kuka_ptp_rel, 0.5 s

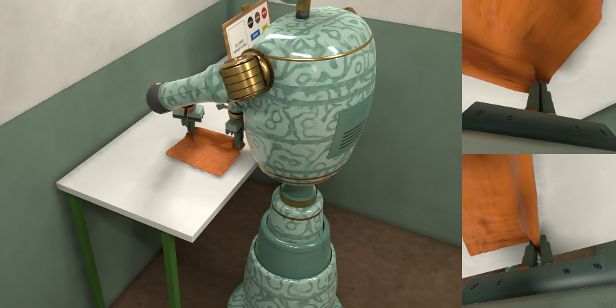R joints 42 16 -81 103 80 -121 108, 303 -35 48, 2 -8 -100, 26 -96 9, 8. L joints 67 14 -97 71 83 -61 -163, 506 20 51, 17 -24 -95, 88 48 4, 3. Torso joints 420. Base. Camera -742 1105 1075, 57 -59 -57, -72 -69 0

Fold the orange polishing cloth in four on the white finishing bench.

R: PTP_REL {A1 -3.66, A2 8.48, A3 6.28, A4 3.54, A5 -2.83, A6 14.79, A7 -15.05}
R: GRIP(5.1)
L: PTP_REL {A1 -0.40, A2 -4.09, A3 -0.14, A4 -5.39, A5 0.12, A6 -0.50, A7 -1.49}
L: GRIP(5.7)
